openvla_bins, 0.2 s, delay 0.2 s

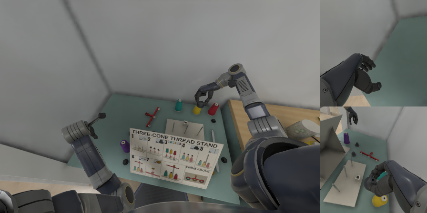R 259 -26 671, -12 84 53, -94 -27 22, 17, tips 15 30 124, 24 61 125, 6 63 125, -10 43 56, -22 42 51. L -379 153 603, 0 62 78, 76 51 -41, 50, tips 15 -15 124, 21 -79 126, 4 -79 125, -12 -80 122, -27 -82 109. Base. Camera 719, 0 -62 -78

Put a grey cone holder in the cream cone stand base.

128 156 111 128 128 128 5 128 128 128 128 128 128 128 128 128 128 128 128 128 128 128 128 128 128 128 128 128 133 128 128 128 128 128 128 128 128 128 128 128 128 128 128 128 128 128 128
